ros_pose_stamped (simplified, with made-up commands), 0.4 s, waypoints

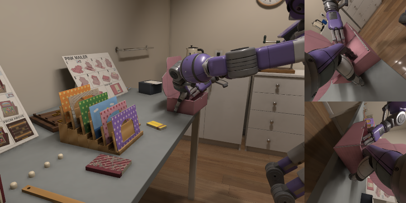R 577 -124 832, 65 -14 -74, 27 96 5, 46, tips 16 19 125, 21 81 126, 4 79 125, -12 93 122. L 604 65 821, 23 1 -97, 23 97 6, 86, tips 15 4 125, 21 -97 125, 4 -97 126, -12 -97 122. Base. Camera 400 1109 1146, 31 -91 -27, -95 -32 0
right_pose: {position: {x: 0.5769, y: -0.1245, z: 0.8319}, orientation: {x: 0.136, y: 0.924, z: -0.024, w: 0.357}}
right_gripper: {position: 0.0457}
right_thumb: {thumb_x: 0.0157, thumb_y: 0.0191, thumb_z: 0.1246}
right_index: {index_x: 0.0208, index_y: 0.0807, index_z: 0.1257}
right_middle: {middle_x: 0.0045, middle_y: 0.0788, middle_z: 0.1251}
right_ring: {ring_x: -0.0123, ring_y: 0.0928, ring_z: 0.1215}
left_pose: {position: {x: 0.6039, y: 0.0654, z: 0.8206}, orientation: {x: 0.116, y: 0.986, z: 0.017, w: 0.114}}
left_gripper: {position: 0.0858}
left_thumb: {thumb_x: 0.0148, thumb_y: 0.0038, thumb_z: 0.1246}
left_index: {index_x: 0.0211, index_y: -0.0975, index_z: 0.1248}
left_middle: {middle_x: 0.0040, middle_y: -0.0966, middle_z: 0.1257}
left_ring: {ring_x: -0.0125, ring_y: -0.0974, ring_z: 0.1218}
base: {forward: 0.0000, left: 0.0000, turn_left: 0.000}

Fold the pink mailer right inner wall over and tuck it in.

right_pose: {position: {x: 0.5868, y: -0.1247, z: 0.8318}, orientation: {x: 0.117, y: 0.912, z: -0.032, w: 0.391}}
right_gripper: {position: 0.0280}
right_thumb: {thumb_x: 0.0158, thumb_y: 0.0292, thumb_z: 0.1228}
right_index: {index_x: 0.0212, index_y: 0.0700, index_z: 0.1247}
right_middle: {middle_x: 0.0045, middle_y: 0.0723, middle_z: 0.1246}
right_ring: {ring_x: -0.0122, ring_y: 0.0906, ring_z: 0.1215}
left_pose: {position: {x: 0.6024, y: 0.0680, z: 0.8059}, orientation: {x: 0.121, y: 0.985, z: 0.038, w: 0.113}}
left_gripper: {position: 0.0855}
left_thumb: {thumb_x: 0.0150, thumb_y: 0.0041, thumb_z: 0.1245}
left_index: {index_x: 0.0257, index_y: -0.0950, index_z: 0.1264}
left_middle: {middle_x: 0.0041, middle_y: -0.0968, middle_z: 0.1257}
left_ring: {ring_x: -0.0124, ring_y: -0.0976, ring_z: 0.1218}
base: {forward: -0.0001, left: 0.0002, turn_left: 0.000}
